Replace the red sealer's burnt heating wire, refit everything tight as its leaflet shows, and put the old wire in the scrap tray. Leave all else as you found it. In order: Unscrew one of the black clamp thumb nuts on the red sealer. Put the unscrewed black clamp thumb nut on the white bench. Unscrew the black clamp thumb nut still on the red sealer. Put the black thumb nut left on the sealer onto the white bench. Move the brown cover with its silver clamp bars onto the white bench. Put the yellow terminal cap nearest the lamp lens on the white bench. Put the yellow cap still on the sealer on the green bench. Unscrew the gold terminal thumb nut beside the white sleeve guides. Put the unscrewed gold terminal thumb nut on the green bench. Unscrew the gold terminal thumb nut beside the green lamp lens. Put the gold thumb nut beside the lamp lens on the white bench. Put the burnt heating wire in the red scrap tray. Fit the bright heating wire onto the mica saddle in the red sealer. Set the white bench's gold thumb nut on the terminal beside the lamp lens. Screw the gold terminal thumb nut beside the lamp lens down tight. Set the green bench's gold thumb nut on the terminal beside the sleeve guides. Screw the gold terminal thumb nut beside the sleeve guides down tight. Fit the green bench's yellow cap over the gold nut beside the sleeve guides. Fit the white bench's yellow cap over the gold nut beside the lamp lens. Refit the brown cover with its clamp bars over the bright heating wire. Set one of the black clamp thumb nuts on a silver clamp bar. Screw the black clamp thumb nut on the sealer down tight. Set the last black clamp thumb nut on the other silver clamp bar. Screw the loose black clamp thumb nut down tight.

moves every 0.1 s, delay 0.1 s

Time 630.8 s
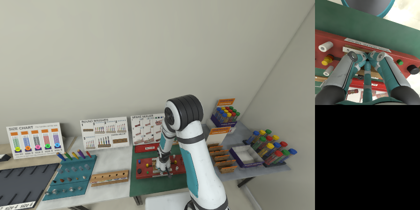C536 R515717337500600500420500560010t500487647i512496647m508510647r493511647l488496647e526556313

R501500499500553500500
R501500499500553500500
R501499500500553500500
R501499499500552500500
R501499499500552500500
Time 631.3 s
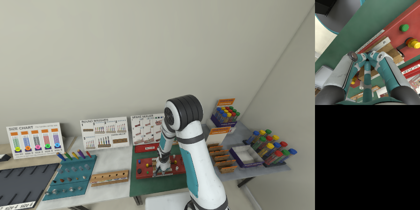C536 R515717337500600500506500600010t500487647i512496647m508510647r493511647l488496647e526556313

R501500499500552500500
R500500499501553500500
R501499499501553500500
R501499499500553500500
R501499499500554500500
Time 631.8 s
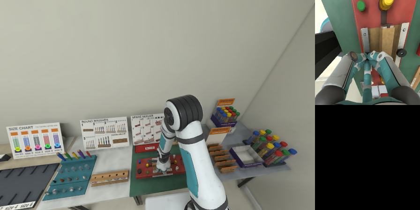C536 R515717337500600500586499551010t500487647i512496647m508510647r493511647l488496647e525556313

R501500500500554500500
R501500500500553500500
R501499499501553500500
R501499499501553500500
R501500499500552500500
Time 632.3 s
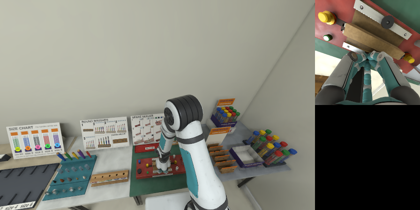C536 R515717337501600500590499456010t500487647i512496647m508510647r493511647l488496647e525556313

R501504499500535500500
R501508499
R501507499500485500500
R501506499500461500500
R501506499500449500500
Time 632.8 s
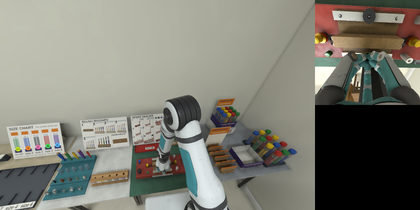C536 R515718337501600500576500435009t500487647i512496646m507510646r493511647l488496646e525557315

R501506499500446500500
R501506499499445500500
R501506499499445500500i499500501
R501506499499445500500l501500501
R501506498499445500500
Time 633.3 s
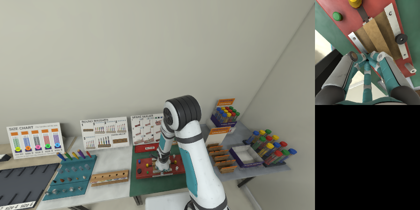C536 R514718338501600501596499528009t500487647i512496646m507510646r492511647l488496646e525557315

R501506498499446500500
R502506498500447500500
R502506498500447500500
R502506498499447500500
R502506499499448500500
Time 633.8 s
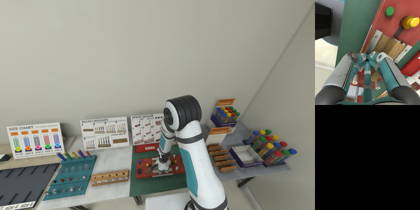C536 R514718337500600501531499595010t500487647i512497647m507510647r492511647l489497647e525557314

R502506499500448500500
R502506499500447500500i499499500
R501506499500447500500
R501506499500447499500
R502506499500446499500i499498500
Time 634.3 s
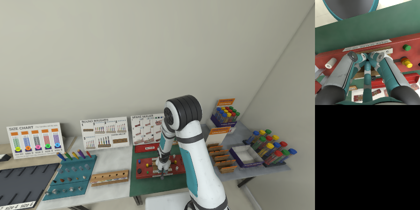C536 R514718338499600500441499581010t500487647i512497647m507510647r492511647l489496647e525557315

R502506499500445500500
R502506499500445500500
R502506499500446500500i498498500
R502506499500446500500
R502506499500445500500l499500500
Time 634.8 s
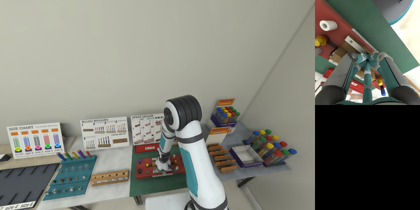C536 R514718338500600500400500495010t500487647i512497647m507510647r492511647l489496647e525557315

R501506499500445500500
R501506499500445500500
R501506500500446500500
R501506500500451500500l500500501
R501506500500469500500
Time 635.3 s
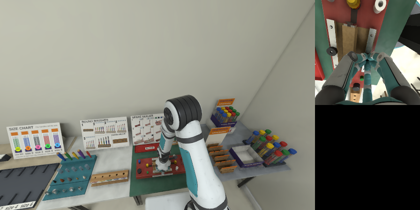C536 R514718337500600500449500414009t500487647i511497646m507510646r492511647l488496646e525557315

hold
hold
R501505499i498497500m501499500
R501501499
R501497499500503500500
R501496499500521500500i499499500
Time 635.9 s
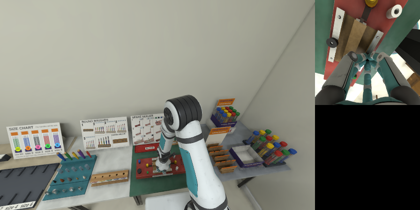C536 R514718337500600500465500406010t500487647i511496647m507510647r492511647l489496647e525557314

R501497499500541500500i500501500m499500500
R501498499500551500500l500500499
R501499500500553500500
R501500500500553500500
R501500499500553500500
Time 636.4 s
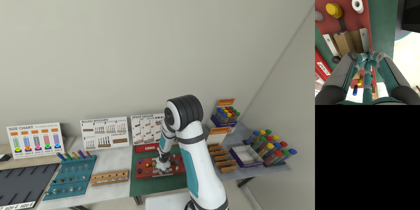C536 R515717337500600500412500452010t500487647i512496647m507510647r492511647l488496647e526556313

R501499499500553500500
R501499499500553500500
R501499500501553500500l501500500
R501500499501554500500
R501500499500554500500
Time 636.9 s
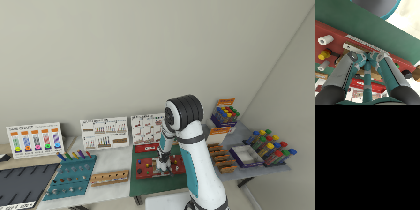C536 R515717337500600500411500546010t500487647i512496647m507510647r492511647l488496647e526556313

R501500499500553500500
R501499500500553500500
R501499499500552501500
R501499499500552501500
R501499499500552500500
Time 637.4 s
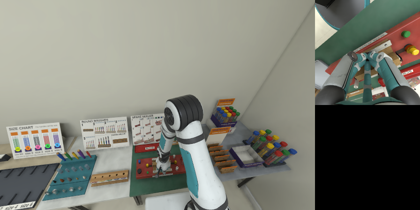C536 R515717337500600500490500599010t500487647i512496647m507510647r492511647l488496647e526556313

R501499500500552500500
R501500500500553500500
R501500499500553500500
R501499499500553500500
R501499499500553500500
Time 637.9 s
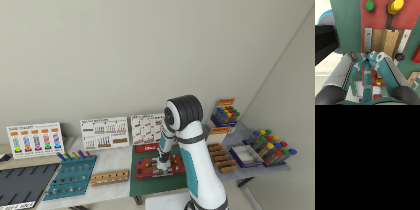C536 R515717337500600500577500564010t500487647i512496647m507510647r492511647l488496647e526556313

R501499499501553500500
R501500499501553500500
R501500499500554500500
R501499499500554500500
R501499499500553500500
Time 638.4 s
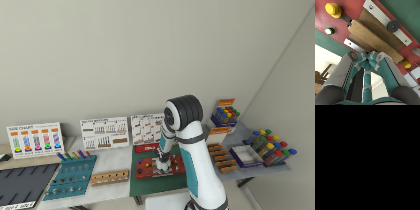C536 R515717337500600500596500471010t500487647i512496647m507510647r492511647l488496647e526556313

R501502499500541500500
R501507500500520500500
R501508500500494500500
R501506499500468500500
R501506499500451500500r501499499
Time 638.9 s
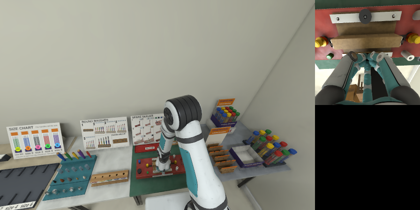C536 R515718337500600500568500427010t500487647i511496646m507510647r492511648l488496646e525557315

R501506499500446500500i501500500m501499500
R501506498500445500500
R501506498499445500500
R501506499499445500500l500501501
R501506499499445500500
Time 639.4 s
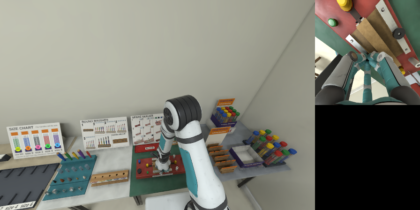C536 R514718337500600501599499512010t500487647i512497646m507510646r492511647l489496646e525557314

R501506499500445500500i500499501
R501506499500446500500l499501501
R501506499499447500500
R501506499499448500500m501498501
R501506498500448500500
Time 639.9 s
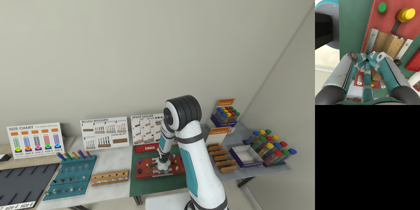C536 R514718338500600500545499589010t500487647i511497646m507510646r492511647l489496646e525557314

R501506498500447500500
R502506498499447500500l499502501
R502506498499448500500
R502506498499447500500i501500501
R502506498500446500500m502499500
